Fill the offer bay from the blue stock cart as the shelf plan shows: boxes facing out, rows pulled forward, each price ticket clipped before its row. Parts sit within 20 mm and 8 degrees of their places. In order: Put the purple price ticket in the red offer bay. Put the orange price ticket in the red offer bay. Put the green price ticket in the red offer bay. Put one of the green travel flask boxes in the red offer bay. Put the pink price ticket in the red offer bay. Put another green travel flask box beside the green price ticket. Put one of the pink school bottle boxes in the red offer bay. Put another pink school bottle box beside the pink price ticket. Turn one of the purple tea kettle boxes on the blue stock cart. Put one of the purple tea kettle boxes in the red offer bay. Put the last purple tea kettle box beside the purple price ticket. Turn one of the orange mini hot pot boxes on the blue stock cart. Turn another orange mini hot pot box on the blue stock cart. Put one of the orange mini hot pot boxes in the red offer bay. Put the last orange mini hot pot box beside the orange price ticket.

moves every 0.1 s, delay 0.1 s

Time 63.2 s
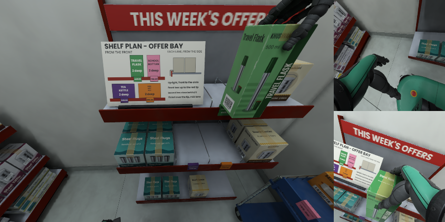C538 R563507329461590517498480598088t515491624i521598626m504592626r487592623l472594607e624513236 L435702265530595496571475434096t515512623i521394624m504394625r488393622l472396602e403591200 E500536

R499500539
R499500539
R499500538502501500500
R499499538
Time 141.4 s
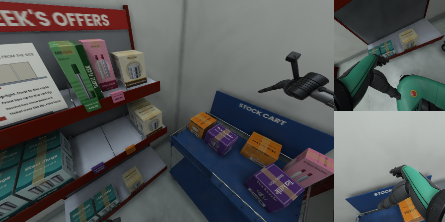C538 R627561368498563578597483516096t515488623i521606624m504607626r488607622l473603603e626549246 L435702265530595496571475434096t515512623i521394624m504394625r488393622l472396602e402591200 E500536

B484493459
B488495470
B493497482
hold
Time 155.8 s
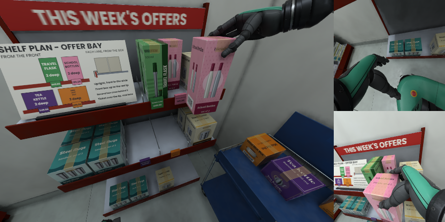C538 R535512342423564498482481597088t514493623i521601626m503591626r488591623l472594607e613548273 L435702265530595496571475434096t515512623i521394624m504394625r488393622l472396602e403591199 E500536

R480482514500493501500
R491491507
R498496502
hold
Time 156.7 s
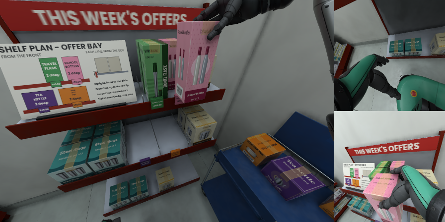C538 R527504348423563489471481594088t514493623i521601626m503591626r487591623l472594607e602543284 L435702265530595496571475434096t515512623i521394624m504394625r488393622l472396602e403591199 E500536

hold
hold
hold
R496500510501500500500
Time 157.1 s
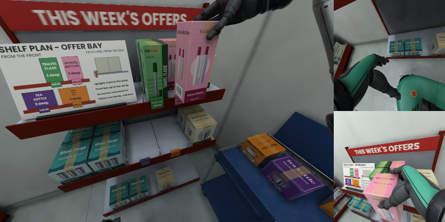C538 R526504348423563489471481594088t514493623i521601626m503591626r487591623l472594607e602543285 L435702265530595496571475434096t515512623i521394624m504394625r488393622l472396602e403591199 E500536

R493501520502500501500
R489502528503500501500
R488502532503501501500
R488502533504501501500
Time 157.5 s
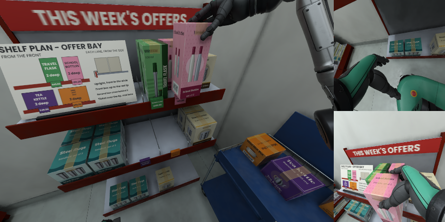C538 R523505356423563491471478593088t515493623i521601626m503591626r487591623l472594607e598543288 L435702265530595496571475434096t515512623i521394624m504394625r488393622l472396602e403591199 E500536

R488502533504501502500
R489504531504501502500
R490506528503501502500
R493511519503501501500
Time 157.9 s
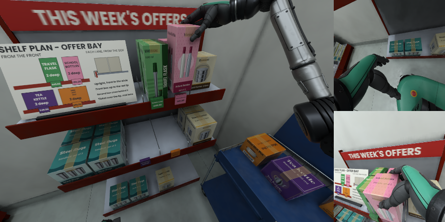C538 R519507370421562494472473592088t514493623i521601626m503591626r487591623l472594607e590541293 L435702265530595496571475434096t515512623i521394624m504394625r488393622l472396602e403591199 E500536

R496516510
R499519502
R501517500
R501513499
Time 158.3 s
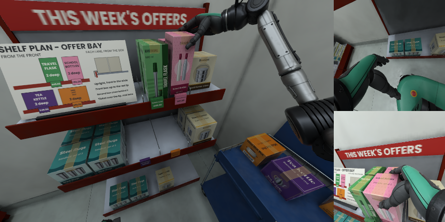C538 R517513374421561496473471592088t515493623i521601626m503591626r487591623l472594607e587544293 L435702265530595496571475434096t515512623i521394624m504394625r488393622l472396602e403591199 E500536

R500510499e505505497
R500508499
R500507500
R501505500
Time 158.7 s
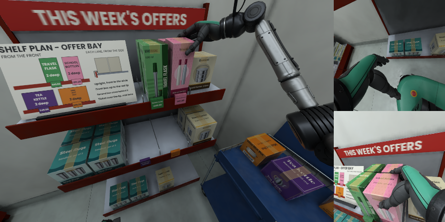C538 R517518374421561496473471592088t514493623i521601626m503591626r487591623l472594607e589547292 L435702265530595496571475434096t515512623i521394624m504394625r488393622l472396602e403591199 E500536

hold
R500500499
hold
hold
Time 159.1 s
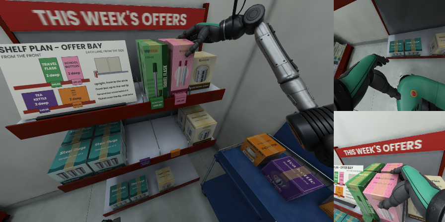C538 R517518374421561496473471592088t515493623i521601626m503591626r488591623l472594607e589548292 L435702265530595496571475434096t515512623i521394624m504394625r488393622l472396602e403591199 E500536

Rt501512502i499492502m501494500r500499500
Rt501500500i500499500m500499500r500499500
Rt500499500i500501500m500501500r500501500l500501500
Rt499499500m500501500r500502500l500502499
Rt499498500i499500500m500502500r500503500l500503499
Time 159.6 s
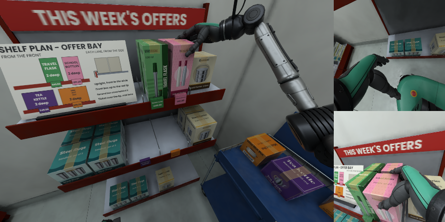C538 R517518374421561496473471592092t515491623i522603625m503593626r487592623l472594607e589548292 L435702265530595496571475434096t515512623i521394624m504394625r488393622l472396602e403591199 E500536

Rt500498500i499501499m500502500r500503500l500504498
Rt500495499i499510495m500512499r500509500l500507496
Rt501497500i500512494m501514499r500510499l499508496
Rt501499500i500513493m501510499r500509499l499506497
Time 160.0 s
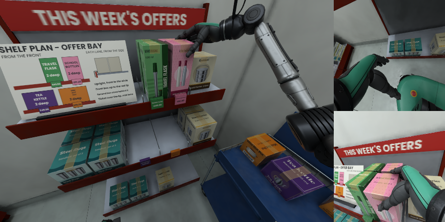C538 R517518374421561496473471592096t515486622i521607624m503601626r487599623l473600605e589548292 L435702265530595496571475434096t515512623i521394624m504394625r488393622l472396602e403591200 E500536

Rt500502501i500510493m501503499r500505499l500502499
R502495500i500503498l500501500
R505488500t500502501i500494502m500499500r501502500
R508478500i500492505r501501500
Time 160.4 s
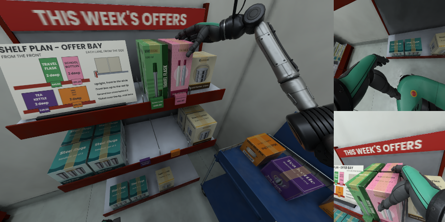C538 R518518374421561496473471592096t515487623i521616619m504607625r487606622l472604602e589548292 L435702265530595496571475434096t515512623i521394624m504394625r488393622l472396602e403591199 E500536

R511469500i500492504m500499500
R515462500500502500500i500494503
R518459498499505499500r500499500
R520467492499511498500
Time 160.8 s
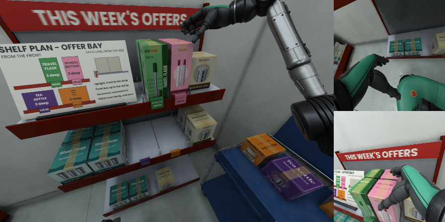C538 R523505374421561497475471592096t515488623i521607624m504606625r488607622l472603603e588541293 L435702265530595496571475434096t515512623i521394624m504394625r488393622l472396602e403591199 E500536

R520483483499516497500
R518504474498519496500
R516521467498519496500e542514471
R513534465497519497500
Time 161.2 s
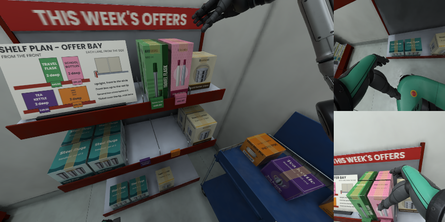C538 R530501367425565513495474596096t515488623i521605624m504606625r488606622l472603603e596538289 L435702265530595496571475434096t515512623i521394624m504394625r488393622l472396602e403591200 E500536

R511542467497519497500
R507549474496520497500
R503552483496519497500
R499554495496519497500
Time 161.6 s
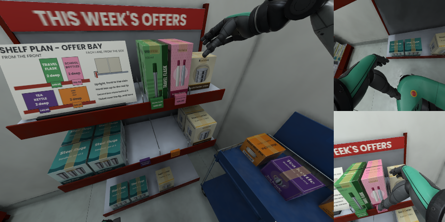C538 R534518356434568531521477595096t515488623i521605624m504606625r488606622l472603603e611544276 L435702265530595496571475434096t515512623i521394624m504394625r488393622l472396602e403591200 E500536

R496555507496519497500
R493552518496519497500
R490547526496517498500
R490538526497514498500e480510519
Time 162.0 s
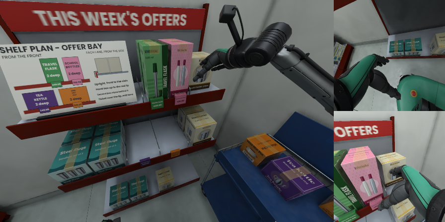C538 R533540360446572543544481588096t515488623i521605624m504606625r488606622l472603603e612550274 L435702265530595496571475434096t515512623i521394624m504394625r488393622l472396602e403591200 E500536

R493528521498510499500
R496516512499506499500
R498507505
hold
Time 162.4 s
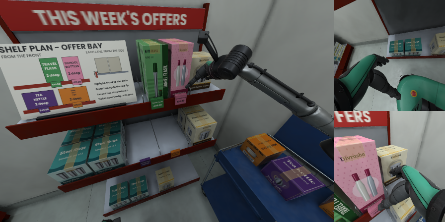C538 R531550367452574547554482582096t515488623i521605624m504606625r488606622l472603603e605554280 L435702265530595496571475434096t515512623i521394624m504394625r488393622l472396602e403591199 E500536

hold
hold
B498500492
B496499478
B492498461
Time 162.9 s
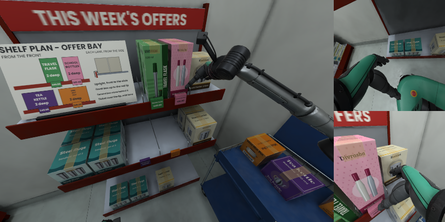C538 R531550367452574547554482582096t515488623i521605624m504606625r488606622l472603603e605554280 L435702264530595496571475434096t515512623i521394624m504394625r488393622l472396602e403591199 E500536

B489497447
R502499498 B487497435
B486497427
B484498423
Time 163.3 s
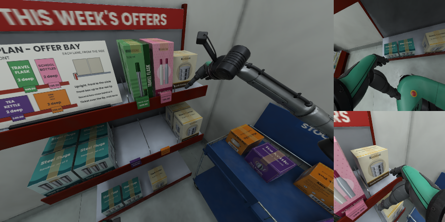C538 R531550367452574547554482582096t515488623i521605624m504606625r488606622l472603603e605554280 L435702265530595496571475434096t515512623i521394624m504394625r488393622l472396602e403591200 E500536

B484497423
B485497427
B487497436
B489498448
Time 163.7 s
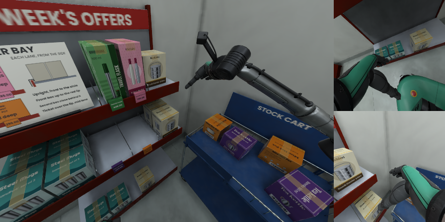C538 R531550367452574548554482582096t515488623i521605624m504606625r488606622l472603603e605554280 L435702265530595496571475434096t515512623i521394624m504394625r488393622l472396602e403591200 E500536

B493499462
B496499479
B500499490
B504497488
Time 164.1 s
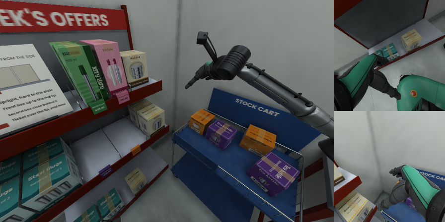C538 R531550367452574548554482582096t515488623i521605624m504606625r488606622l472603603e605554280 L435702265530595496571475434096t515512623i521394624m504394625r488393622l472396602e403591200 E500536

B507494476
B511491462
R503501501 B514488451
B517485440
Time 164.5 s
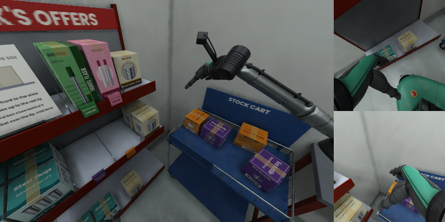C538 R531550367453574548554482582096t515488623i521605624m504606625r488606622l472603603e605554280 L436702265530595496571475434096t515512623i521394624m504394625r488393622l472396602e404591200 E500536

B519483431
B521481424
B522480419
B523479416
